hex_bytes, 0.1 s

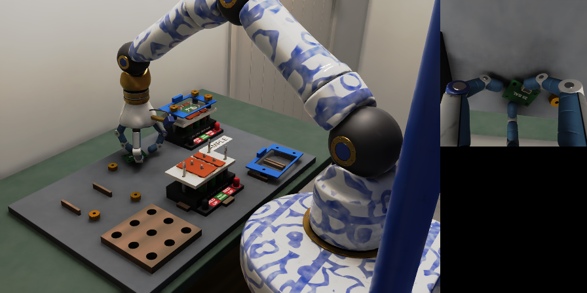R -189 602 1040, 0 100 0, -85 0 -52, 41, tips 0 -27 132, 26 11 133, -27 13 133. Base. Camera 630, 1 48 88, 100 -2 0

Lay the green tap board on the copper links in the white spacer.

800800800800800800D15800800800800800800800800800800800800
